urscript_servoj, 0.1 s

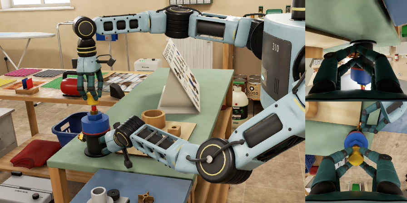R joints 101 30 -103 51 102 -90 -59, 616 -273 206, 0 0 -100, 19 98 0, 13, tips 19 -14 129, 19 14 130, -19 13 129, -19 -14 130. L joints 41 -10 -53 57 -134 35 66, 558 -220 49, 39 -75 -54, 89 46 0, 0, tips 19 8 129, 19 -7 129, -19 -8 128, -19 7 129. Torso joints 750. Base. Camera 383 790 548, 3 -94 -33, -100 -1 -5
servoj([1.7646, 0.5258, -1.7932, 0.8958, 1.7757, -1.5776, -1.0283]) # right
rq_move(226) # right
set_thumb([0.019, -0.014, 0.129]) # right
set_index([0.019, 0.014, 0.130]) # right
set_middle([-0.019, 0.013, 0.129]) # right
set_ring([-0.019, -0.014, 0.130]) # right
servoj([0.7232, -0.1741, -0.9251, 0.9881, -2.3307, 0.6187, 1.1553]) # left
rq_move(255) # left
set_thumb([0.019, 0.008, 0.129]) # left
set_index([0.019, -0.007, 0.129]) # left
set_middle([-0.019, -0.008, 0.128]) # left
set_ring([-0.019, 0.007, 0.129]) # left
set_torso([0.750])
set_base([0.000, 0.000, 0.0000])

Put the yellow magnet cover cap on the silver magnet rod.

servoj([1.7465, 0.5257, -1.7940, 0.8939, 1.7699, -1.5603, -1.0301]) # right
rq_move(255) # right
set_thumb([0.019, -0.003, 0.125]) # right
set_index([0.020, -0.004, 0.121]) # right
set_middle([-0.018, -0.004, 0.121]) # right
set_ring([-0.018, 0.006, 0.120]) # right
set_thumb([0.019, -0.010, 0.119]) # left
set_index([0.019, 0.019, 0.113]) # left
set_middle([-0.019, 0.017, 0.112]) # left
set_ring([-0.019, -0.018, 0.113]) # left
